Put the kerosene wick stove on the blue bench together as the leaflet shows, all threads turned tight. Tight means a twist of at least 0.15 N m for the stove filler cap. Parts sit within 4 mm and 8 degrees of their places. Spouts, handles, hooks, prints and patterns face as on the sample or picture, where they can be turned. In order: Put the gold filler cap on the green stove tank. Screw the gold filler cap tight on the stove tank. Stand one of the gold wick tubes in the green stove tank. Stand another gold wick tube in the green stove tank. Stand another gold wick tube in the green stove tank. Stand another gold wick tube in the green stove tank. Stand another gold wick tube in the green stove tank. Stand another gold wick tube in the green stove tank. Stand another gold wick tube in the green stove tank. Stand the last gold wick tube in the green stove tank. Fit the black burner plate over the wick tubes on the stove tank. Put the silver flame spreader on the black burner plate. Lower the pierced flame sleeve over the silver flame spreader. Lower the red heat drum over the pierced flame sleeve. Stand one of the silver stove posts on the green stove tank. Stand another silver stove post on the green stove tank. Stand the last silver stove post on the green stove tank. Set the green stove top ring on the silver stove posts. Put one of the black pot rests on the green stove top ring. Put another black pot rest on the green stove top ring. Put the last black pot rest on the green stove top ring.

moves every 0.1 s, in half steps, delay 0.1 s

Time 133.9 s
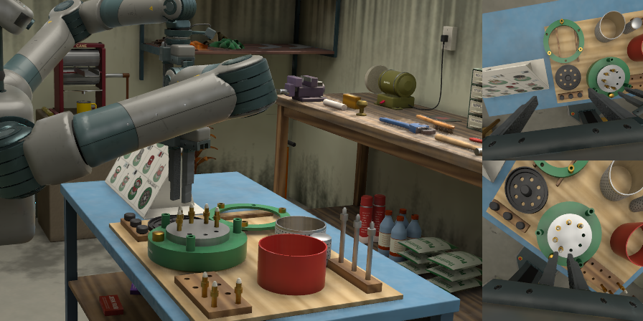C513 R469622678500600500581500442023e502546598 L459586749500600500541500409128e383532784

R533494383500500500506e509510374
R535518377e507524372
R532532378e503534372
R529544382e500544374
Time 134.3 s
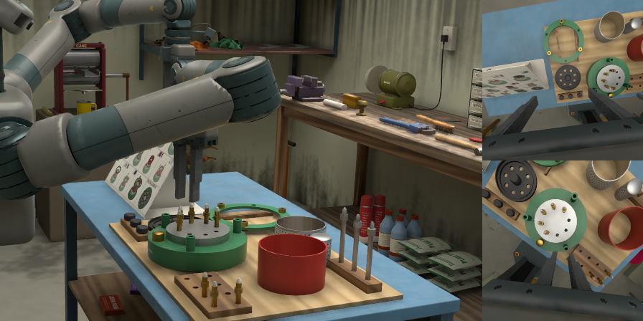C513 R475621659500600500581500442029e503549576 L459586749500600500541500409128e383532784

R531550384e494548374
R530556386e489554379
R530558388e482558379
R527562391e476556382
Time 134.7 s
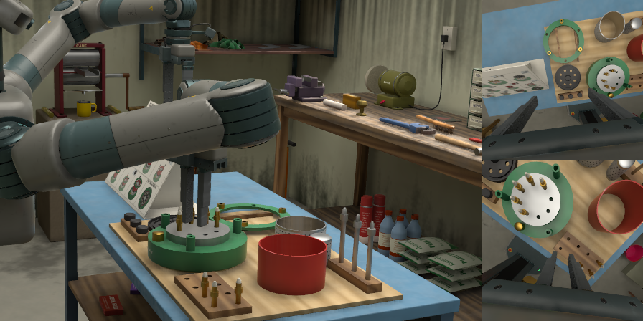C513 R480630639500600500581500442029e501558554 L459586749500600500541500409128e383532784

R525560397
R521552413
R518540434
R510524461
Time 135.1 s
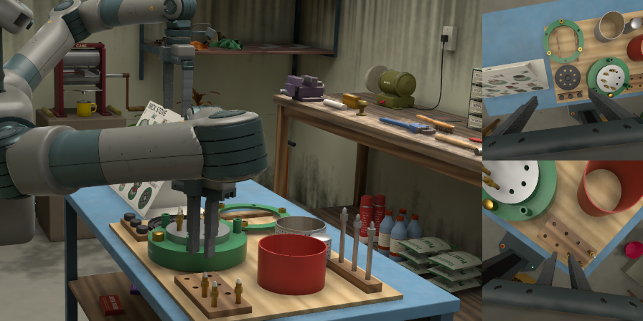C513 R485640622500600500581500442029e496566537 L459586749500600500541500409128e383532784

R505510483
hold
R498498499500500500500
hold
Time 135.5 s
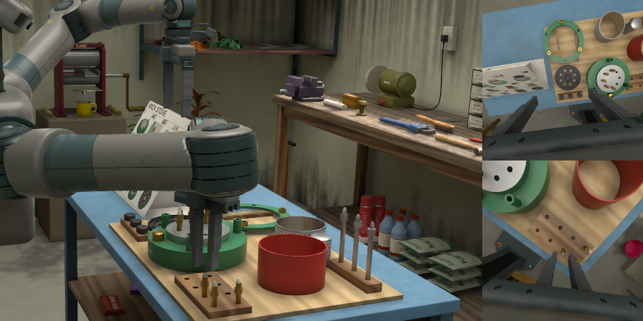C513 R486643619500600500581500442029e495568535 L459586749500600500541500409128e383532784

hold
R498520499
R501538498
R501552498
R501548498
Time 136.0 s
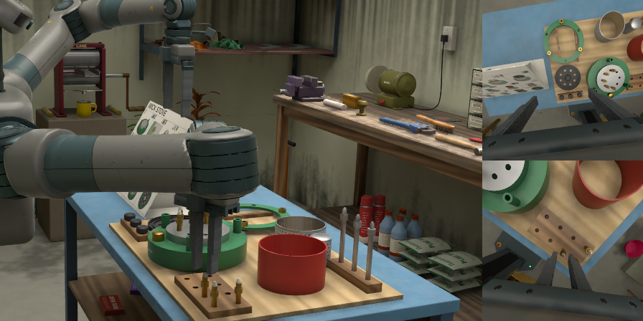C513 R486646619500600500581500442029e495571535 L459586749500600500541500409128e383532784

R498534499
R498518499500500500479
hold
R498498499
